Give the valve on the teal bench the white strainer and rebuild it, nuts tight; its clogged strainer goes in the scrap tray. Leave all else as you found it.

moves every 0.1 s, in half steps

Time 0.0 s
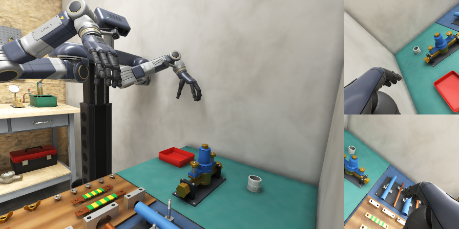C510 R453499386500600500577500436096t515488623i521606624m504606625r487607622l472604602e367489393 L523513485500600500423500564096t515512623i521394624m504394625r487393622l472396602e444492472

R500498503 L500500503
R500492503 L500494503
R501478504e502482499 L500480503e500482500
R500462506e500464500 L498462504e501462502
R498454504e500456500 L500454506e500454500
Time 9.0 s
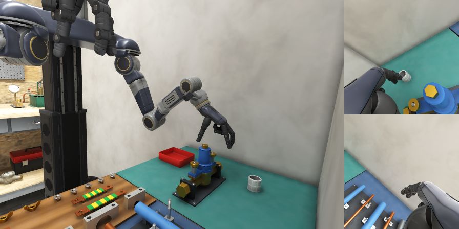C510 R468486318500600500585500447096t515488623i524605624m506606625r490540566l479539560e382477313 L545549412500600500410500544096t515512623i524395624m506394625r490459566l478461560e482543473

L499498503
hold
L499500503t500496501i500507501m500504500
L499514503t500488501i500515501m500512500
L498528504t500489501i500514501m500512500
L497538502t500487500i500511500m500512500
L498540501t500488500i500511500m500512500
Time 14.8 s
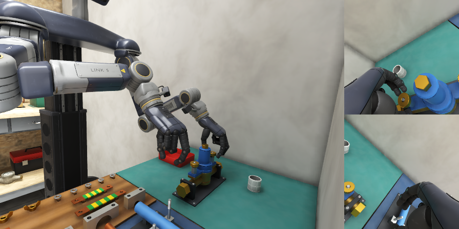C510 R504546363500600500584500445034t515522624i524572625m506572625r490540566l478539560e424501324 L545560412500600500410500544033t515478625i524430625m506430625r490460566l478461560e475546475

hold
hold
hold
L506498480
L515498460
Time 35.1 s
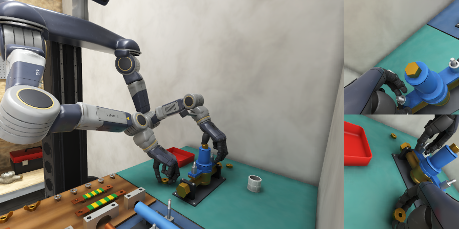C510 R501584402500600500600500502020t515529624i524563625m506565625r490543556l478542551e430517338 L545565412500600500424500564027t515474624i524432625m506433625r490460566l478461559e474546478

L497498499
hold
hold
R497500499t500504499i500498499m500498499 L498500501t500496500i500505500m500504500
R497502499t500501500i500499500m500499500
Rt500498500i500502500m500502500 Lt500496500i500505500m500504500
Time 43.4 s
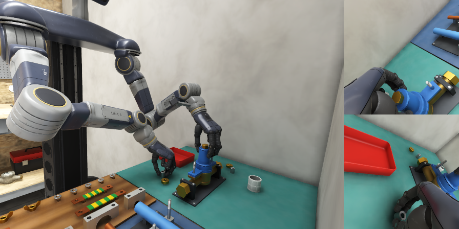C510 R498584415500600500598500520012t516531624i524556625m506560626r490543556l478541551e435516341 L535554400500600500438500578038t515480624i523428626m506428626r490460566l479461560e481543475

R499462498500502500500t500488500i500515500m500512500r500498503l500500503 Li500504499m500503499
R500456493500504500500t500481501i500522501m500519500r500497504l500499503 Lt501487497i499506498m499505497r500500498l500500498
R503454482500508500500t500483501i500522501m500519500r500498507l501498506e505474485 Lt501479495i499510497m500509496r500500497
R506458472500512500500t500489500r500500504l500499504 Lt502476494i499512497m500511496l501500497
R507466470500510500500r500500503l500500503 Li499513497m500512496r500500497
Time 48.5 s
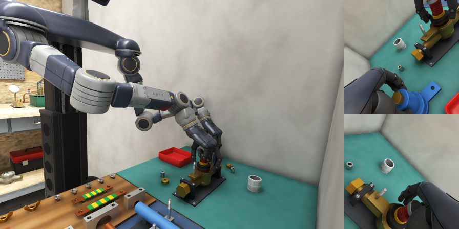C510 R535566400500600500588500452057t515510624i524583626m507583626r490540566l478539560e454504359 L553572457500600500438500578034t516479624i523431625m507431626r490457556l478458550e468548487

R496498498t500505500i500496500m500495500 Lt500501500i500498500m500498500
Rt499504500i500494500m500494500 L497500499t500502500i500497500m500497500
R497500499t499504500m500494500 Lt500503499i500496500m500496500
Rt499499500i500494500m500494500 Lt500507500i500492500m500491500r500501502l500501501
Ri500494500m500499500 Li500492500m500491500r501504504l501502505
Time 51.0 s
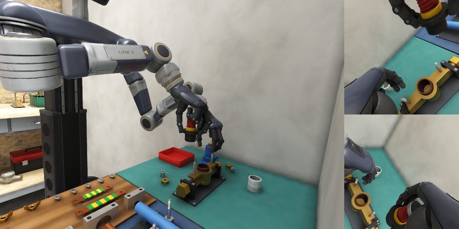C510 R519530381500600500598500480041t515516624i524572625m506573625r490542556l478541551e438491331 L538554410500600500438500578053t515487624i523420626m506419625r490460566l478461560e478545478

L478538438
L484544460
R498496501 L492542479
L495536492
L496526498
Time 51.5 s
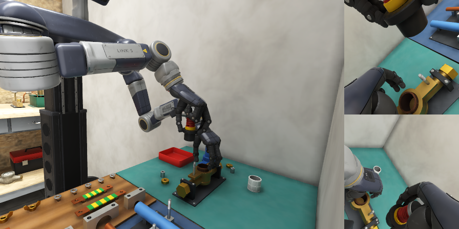C510 R519530381500600500598500480041t515516624i524572625m506573625r489542556l478541551e437491331 L535565400500600500438500578053t515487624i523420626m506419625r490460566l478461560e475546476

L496514500
L498504501
hold
L498498501
hold
Lt500495500i500505500m500504500
L498500501
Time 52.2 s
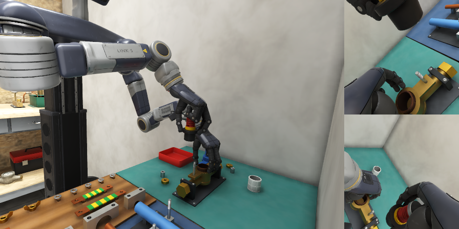C510 R519530381500600500598500480041t515516624i524572625m506573625r489542556l478541551e438491331 L535567400500600500438500578051t515486624i523420626m506419625r490460566l478461560e474547476

Lt500495500i500505500m500505500
Lt500496500i500505500m500504500
L497500502t500496500i500505500m500504500
Li500501500m500504500
Lt500496500m500504500
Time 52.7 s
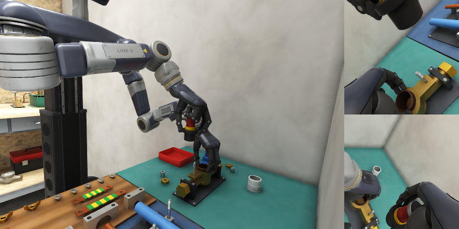C510 R519530381500600500598500480041t515516624i524572625m506573625r489542556l478541551e438491331 L535568400500600500438500578040t515480624i523425626m506426625r490460566l478461560e474547476

Lt500501500m500504500
L498500501t500495499i500505499m500502499
Lt500492499i500507499m500502499r500500498l501499498
L498494501t500490498i500507499m500502499r500500497
L497480502m500504499l501500497
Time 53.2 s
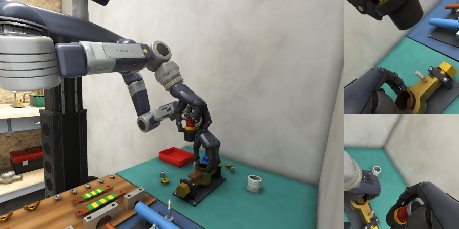C510 R519530381500600500598500480041t515516624i524572625m506573625r489542556l478541551e438491331 L535567400500600500438500578037t515479624i524427625m506427625r490460564l479460558e474547476

L498460501t501490498i499505499m500506499r500500497l500500498
L498444501t501490498i499506499r500500497l500500498
Rt500522496r500501500l500501500 L492444514500506500500t501488498m500507499l500500498
L484458538500518500500t501487498i499507499m500507498r500499497l500500498
L477474557500530500500t501485497i499508499m500508498l500499498
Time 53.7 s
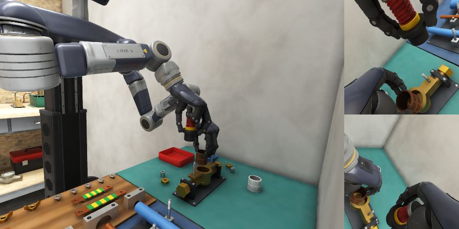C510 R519530381500600500598500480041t514516624i524572625m506573625r490543556l478542551e438491331 L533555406500600500445500584036t515478624i524427625m506428625r490459560l479460555e478545477

L474484567500536500500
L474490567500538500500t501483496i499509498m500509497r500499498l500499498
L475494561500538500500
L477496557501538502500
L479496556501538502500t501482496r499499498l500499498
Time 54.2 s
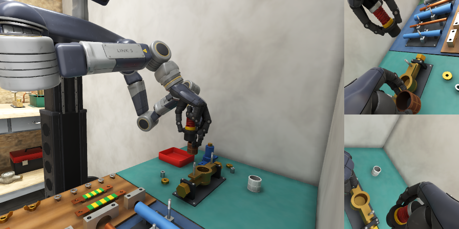C510 R519530381500600500598500480041t514516624i524572625m506573625r490543556l478542551e437491331 L527553421500600500475500597035t515479624i524428625m506428625r490458558l478459552e472547483

L478496554500540500500
L476498555500540500500
Rt503522496 L477500557501538502500
L477502557501538502500
L475504558500538500500e503494527
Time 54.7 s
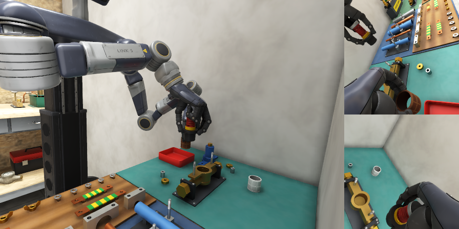C510 R519530381500600500598500480041t514516624i524572625m506573625r490543556l478542551e438491331 L521553437500600499512501599035t515479624i524428625m506428625r490458556l478458551e472547487

L474506564502538499500e500492538
L473514562503536501500e495492541
L477528553501530502500e489492542
L485544536501520502500e481496538
L492560517500510500500e477500527
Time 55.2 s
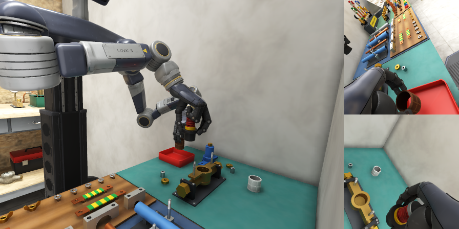C510 R519530381500600500598500480041t514516624i524572625m506573625r490543556l478542551e437491331 L515561452500600500541500591035t515478624i524428625m506428625r490458556l478458551e468545497

L495564503e476502518
R497498499 L497558499e479502508
L499548498e485504498
L497534499e490504495
L497520499
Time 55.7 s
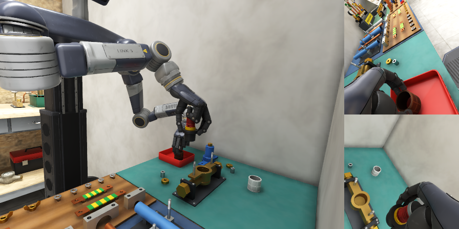C510 R519530381500600500598500480041t514516624i524572625m506573625r490543556l478542551e437491331 L515575452500600500542500591035t515478624i524428625m506428625r490458556l478458551e462546499

hold
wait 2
L498500501t501491498i500504499m500504499
Lt500500499i500501500m500501500
Lt500502500i500498500m500498500
L497498499t500502500i500497500m500497500
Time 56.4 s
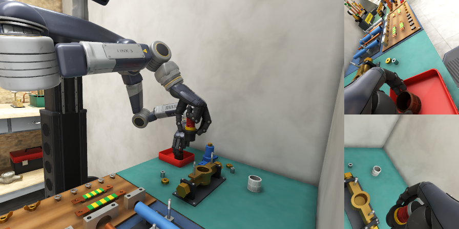C510 R519530381500600500598500480041t514516624i524572625m506573625r490543556l478542551e437491331 L515575452500600500542500591039t515481624i524427625m506427625r490458556l478458551e462547499

L497486499t500503500i500496500m500496500
L497470499500498500500t500506500i500493500m500493500r500501502l500501501
L504452495500492500500r501503503l501503503
L515442486500486500500r500502506l500501504e536482522
L536446470500476500500r500501504l501501503e551474529
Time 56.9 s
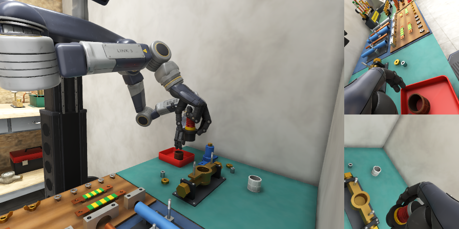C510 R519530381500600500598500480041t514516624i524572625m506573625r490543556l478542551e437491331 L518565449500600500534500594052t515487624i524420625m506420625r490460560l478460554e466544501

L553456457500468500500r500500503l500499504e559474515
L563468450500464500500r500500502l501501504e556478498
L562480449500462500500r500500502l501501504e547482489
L561490450499462498500r500500502
L558494454499462498500r500500502
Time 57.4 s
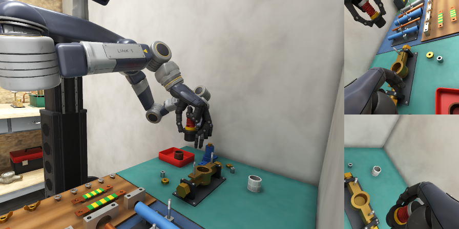C510 R519530381500600500598500480041t514516624i524572625m506573625r490543556l478542551e438491331 L534559437499600500504500600053t515487624i524420625m506420625r490460564l479461559e480539501

L557498455499462498500r500500502l500500501
L558500456499462498500
L556504457499462498500
L556506457501462497500
L555506456501462497500
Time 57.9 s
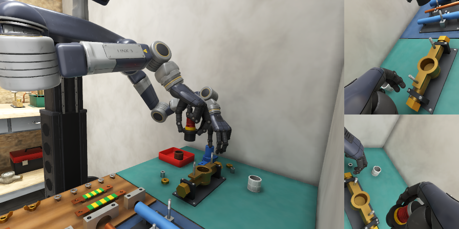C510 R519530381500600500598500480041t514516624i524572625m506573625r490543556l478542551e437491331 L551559424499600500465500594053t515487624i524420625m506420625r490460565l479461560e489536495

L555508456499462498500
L556510457500462500500
L556512457502462499500
L560514453501462497500
L562518451501462497500
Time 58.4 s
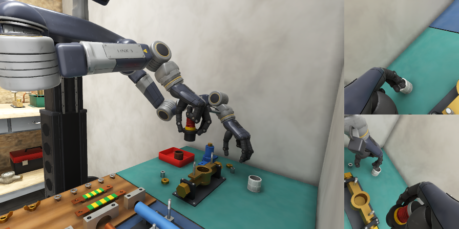C510 R519530381500600500598500480041t514516624i524572625m506573625r490543556l478542551e437491331 L568562411499600500435500576053t515487624i524420625m506420625r490460565l479461560e497531485

L560522453501464497500
L556524457501468497500
L547524466501476497500
L533522474500482500500
L521520484500488500500
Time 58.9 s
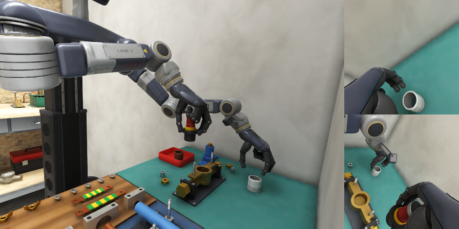C510 R519530381500600500598500480041t514516624i524572625m506573625r490543556l478542551e437491331 L581568400499600500419499558053t515487624i524420625m506420625r490460565l479461560e504524472

L510518494501492497500
L503510498
L498504501
hold
hold
L498508501
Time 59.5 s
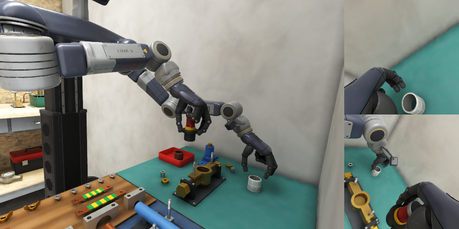C510 R519530381500600500598500480041t514516624i524572625m506573625r490543556l478542551e437491331 L582570400500600500417500556053t515487624i524420625m506420625r490460565l479461560e504524470

L498516501
L496522500
L496522500
L498518501
L498510501
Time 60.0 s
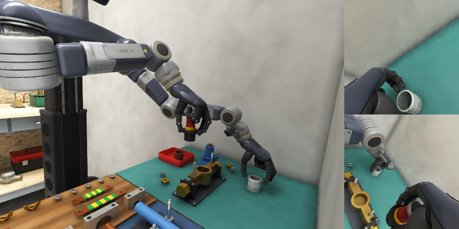C510 R519530381500600500598500480041t514516624i524572625m506573625r490543556l478542551e437491331 L582576400500600500417500556053t515487624i524420625m506420625r490460565l479461560e504525469

hold
hold
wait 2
L496500500t500495500i500504500m500504500
L497502499500502500500i500505500
Lt500495500i500505500m500505500
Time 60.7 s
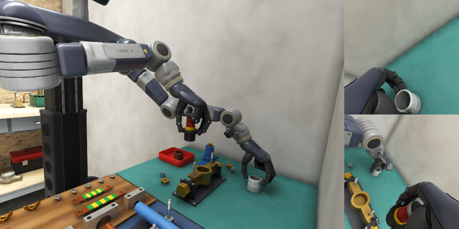C510 R519530381500600500598500480041t514516624i524572625m506573625r490543556l478542551e437491331 L582577400500600500418500557047t515484624i524422625m506422625r490460565l479461560e503525468

L498498501500498500500t500496500i500505500m500504500
Lt500496500i500505500m500504500
Li500505500m500504500
Lt500501500i499500500m500504500
L496498500m500504500
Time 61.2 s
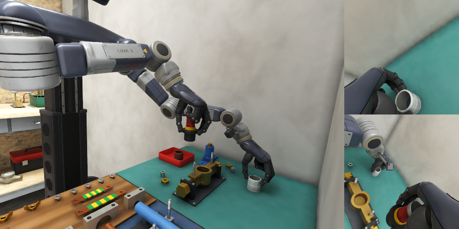C510 R519530381500600500598500480041t514516624i524572625m506573625r490543556l478542551e437491331 L583577400500600500417500556039t515482624i524427626m506428625r490460565l479461560e503525468

Li500499500m500501500
L497496502t500492499i500504499m500501499l500500499
Ri497489498m501490497 L498488501t501486498i500507499m500503499r500500497l501500497
L496476500t500491499i500505499m500502499
L484462501500504500500t501491499i500505499m500504499r500500497e506496513
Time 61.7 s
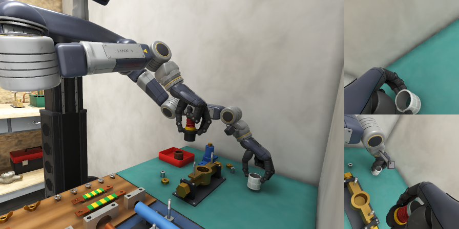C510 R519530381500600500598500480042t515516624i523572626m507573625r490543556l478542551e437491331 L582574400500600500417500556037t515480624i524428625m506428625r490460563l479461557e504525469

L468454501500506500500t501490499i499506499m500505499r500500497l501500497
L446452501500510500500t501489498i499507499
L425452500500514500500t501488498m500505499r500500497
L410454500500516500500t501486497i499508499m500506498r500500497l500500498
L402458503501518502500t501484497m500507498l500500498
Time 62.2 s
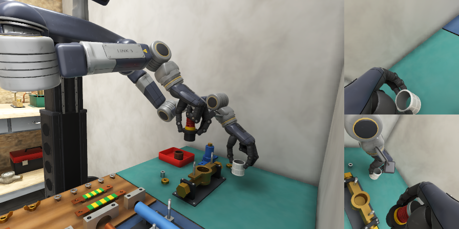C510 R519530381500600500598500480042t515516624i523572626m507573625r490543556l478542551e437491330 L564561400500600500425501566036t515480624i524428625m506429625r490461559l479461554e499530477

L401466501501520502500i499509498r500499498
L403472500500520500500t501482497i499511498m500509498l500499498e472520520
L413480501500516500500
L423486502501512502500t501482496r499499499
L436496500501510502500
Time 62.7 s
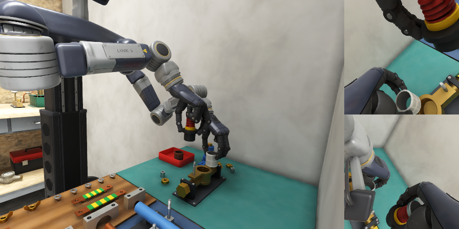C510 R519530381500600500598500480042t515516624i523572626m507573625r490543556l478542551e437491331 L541556400501600500435501576035t515480625i524429626m506430625r490459557l479460552e490537482

L451502501501508502500
L468510501t502482496r500499499l500499499
L483512499500502500500
L493508500
Lr500498499l500499500
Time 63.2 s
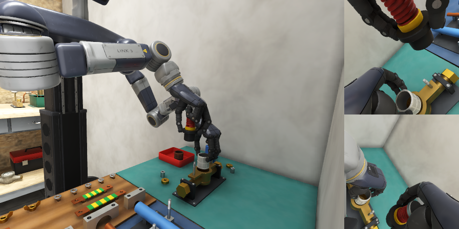C510 R519530381500600500598500480042t515516624i523572626m507573625r490543556l478542551e437491331 L535558400500600500437500578035t515480625i524429626m506430625r490458556l478459551e485540483

hold
hold
L500502500498500501500
L500506500
L500512500498500501500
L498520501
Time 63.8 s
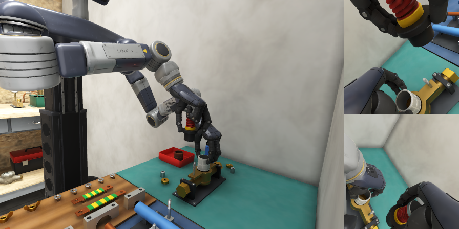C510 R519530381500600500598500480042t515516624i523572626m507573625r490543556l478542551e437491331 L535560400499600499438500578035t515480625i524429626m506430625r490457556l478458551e484541483

L498528501
L497532499
L497528499
L497518502
L497508502
